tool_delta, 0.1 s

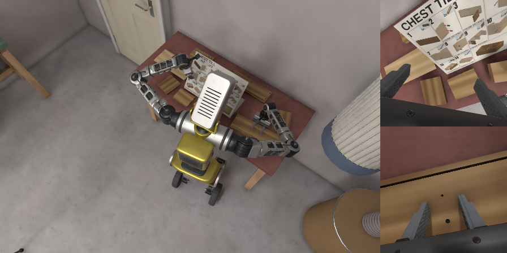R 428 1547 716, -19 94 -29, -84 0 55, 50. L -21 1283 1024, 21 88 42, 23 38 -90, 110. Base. Camera 1580, -2 90 43, 100 2 0

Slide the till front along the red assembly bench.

R531505524499503502500 L501500500500500500500 B500500500
